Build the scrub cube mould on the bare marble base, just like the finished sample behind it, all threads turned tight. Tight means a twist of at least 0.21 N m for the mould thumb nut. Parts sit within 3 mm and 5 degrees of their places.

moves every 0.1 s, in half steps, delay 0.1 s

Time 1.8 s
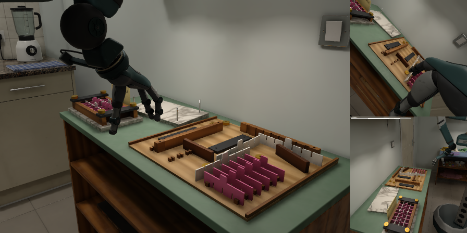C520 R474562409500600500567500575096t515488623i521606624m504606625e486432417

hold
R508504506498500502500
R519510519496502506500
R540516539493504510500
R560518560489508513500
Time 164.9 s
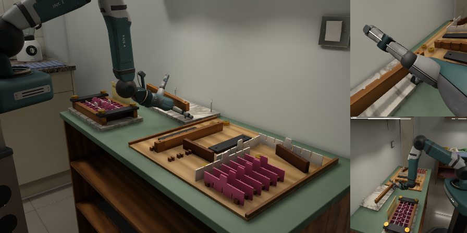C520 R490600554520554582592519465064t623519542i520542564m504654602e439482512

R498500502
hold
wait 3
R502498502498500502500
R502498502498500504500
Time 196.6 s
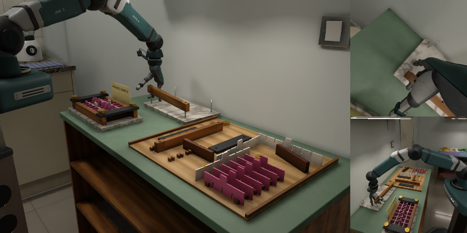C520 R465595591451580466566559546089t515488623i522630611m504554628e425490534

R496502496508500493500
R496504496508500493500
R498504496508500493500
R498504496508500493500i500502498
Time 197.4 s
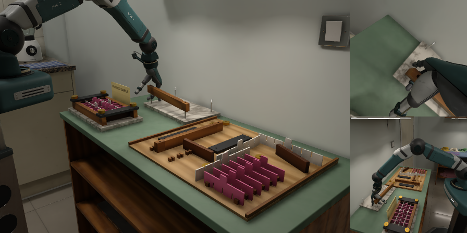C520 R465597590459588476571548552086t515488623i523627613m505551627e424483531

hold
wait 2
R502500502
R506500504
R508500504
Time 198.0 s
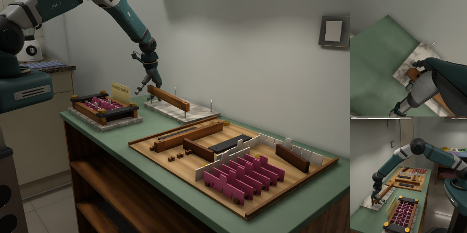C520 R465598590459588476571548552086t515488623i523627613m505551627e424484531

R510498505
R508500504
R508500504
R508500506
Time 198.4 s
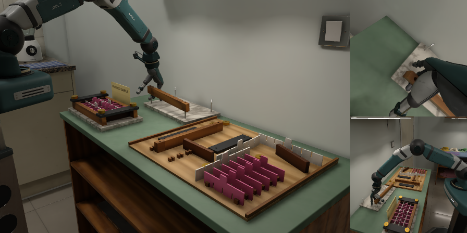C520 R467598591459588476571547552086t515488623i523627613m505550627e424485532

R510500507
R510498507
R510498507500500500500
R510498505498500502500
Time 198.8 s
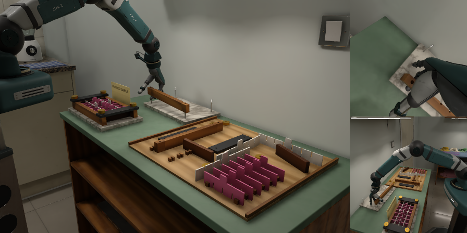C520 R469597593459588476571547552086t515488623i523627613m505550627e425487532

R510498507
R512498507
R510498507
R510498507
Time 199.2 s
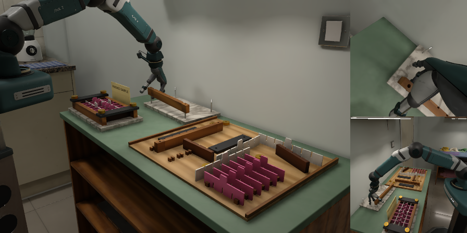C520 R471597594458587475571549551086t515488623i523627613m505550627e426490533

R510498507498500502500
R512500507
R511498509
R510498507
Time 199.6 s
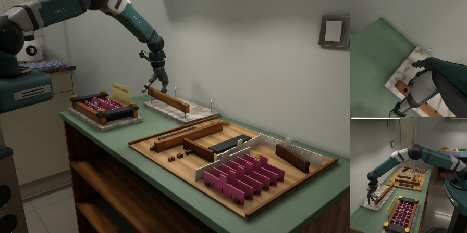C520 R473597596458587474570550551086t515488623i523627613m505550627e427493534

R508498506
R506500504498500502500
R504500502
R502500500500500500500
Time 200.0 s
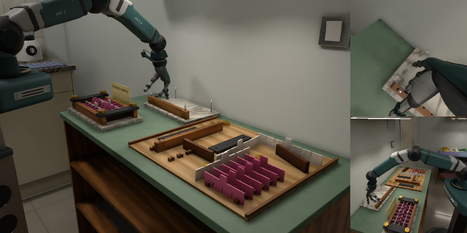C520 R474597597457586473570551551085t515488623i523627613m505550627e428495534

R500500500
hold
hold
hold
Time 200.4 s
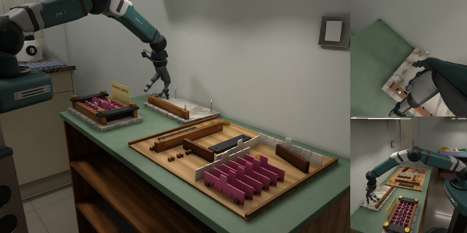C520 R474597597457586474570550551085t515488623i523627613m505550627e428495534

R502480498
R502460498498500502500
R502446498
R504444498496500502500
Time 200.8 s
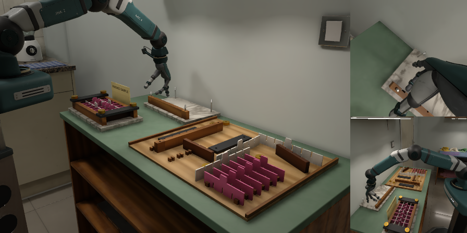C520 R475590597457586473570551550086t515488623i523627613m505550627e427492533

R504446498496500504500
R502454498
R500474498
hold
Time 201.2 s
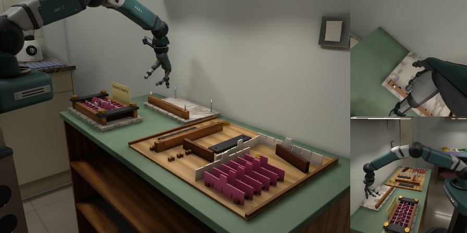C520 R475581596455585471569553549086t515488623i523627613m505550627e427488532

hold
hold
Rt513509501i501498501m499496496
Rt517515502i498486509m500497496
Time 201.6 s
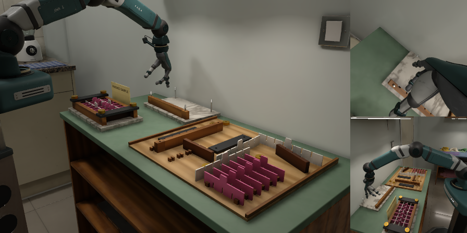C520 R475581596455585471569553549083t518490624i523626613m505549626e427488532

Rt517529503i499485509
Rt512530501i499484508m500498496
Rt510530498i502483506m500498496
Rt508530494i503483505m500498496
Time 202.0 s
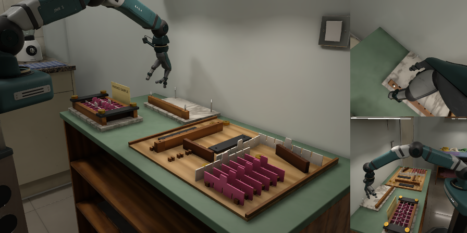C520 R475581596455585471569553549037t537523626i523605624m504545620e427488532

Rt505526493i502482504m500497496
Rt505517494i500482502m500497495
Rt505509496i499482501m501497495
Ri498482500m501498495
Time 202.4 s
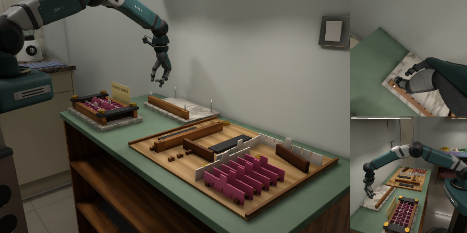C520 R475581596455585471569553549000t544548618i524582628m505542614e427488532

Rt504501498i498483498m500498496
Rt504501498i498483497m500499497
R502498500500498500500t504500499i498483496
R504498494498486500500t504500499i498484495
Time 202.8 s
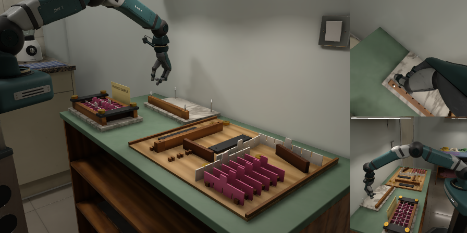C520 R475581596456585471569553550000t549549616i522560626m505540610e427488532

R509500491498472500500t504500499i499484494
R515500485496456500500t504501499i499489495
R517500479494446500500t504501498i500493495
R520500475494440500500t504501498i500496496
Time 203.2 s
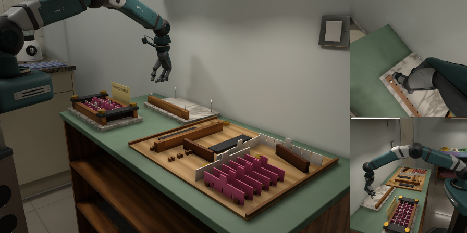C520 R478581593466584457552554566000t554549615i520544619m505540609e428491532

R520498475494438500500t504500498i500497497
R520498475496436500500t504500499
R518500473496436500500t504500499
R518500473496438502500
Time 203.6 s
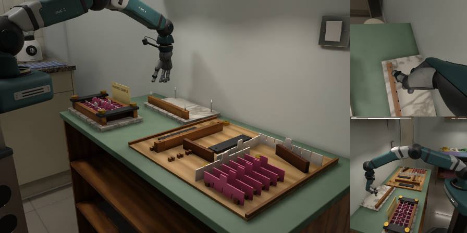C520 R483581587490582444519557580000t559550613i520541616m505540609e429492531

R520500471494438502500
R522502467496438502500
R525506459496438502500
R529514450496442502500
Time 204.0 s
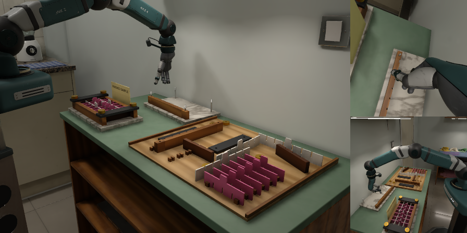C520 R489581580515580442482559578000t561550613i520541616m505540609e431491529

R533522446498450502500
R534530444498470502500
R529534446500488502500
R525530455500496500500
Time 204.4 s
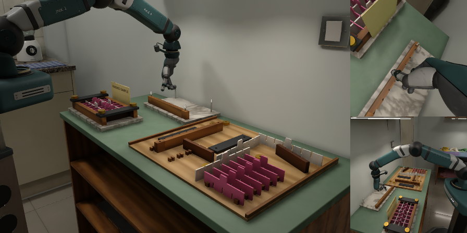C520 R496587568528580447463560571000t561550613i520541616m505540609e435490525

R518522467
R509512483
R502504494
hold
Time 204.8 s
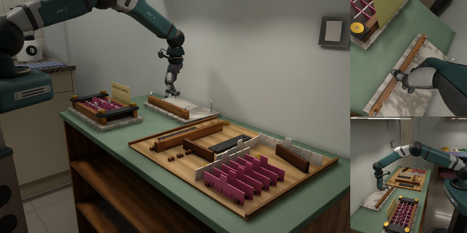C520 R498590564528580447463560571000t561550613i520541616m505540609e436491523

hold
R500516500
R500532500
R500540500
R500540500
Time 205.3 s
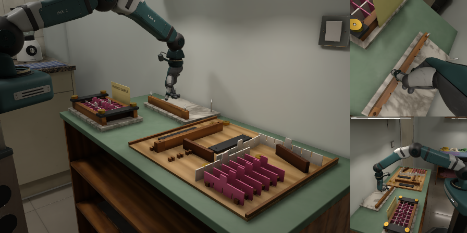C520 R498594564528580447463560571000t561550613i520541616m505540609e437493523

R500538500
R500536500
R500522500
hold
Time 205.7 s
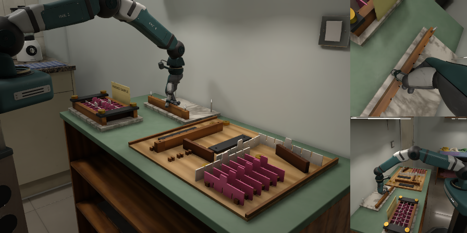C520 R498602564528580447463560571000t561550613i520541616m505540609e438498525

hold
hold
R498498498
R492500496
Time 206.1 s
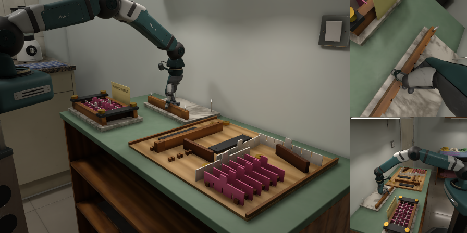C520 R498602564528580447463560571000t561550613i520541616m505540609e438498525

R488500495500502500500
R482502493500504500500
R479502491500506500500i500501500
R473502488498506502500i500502501
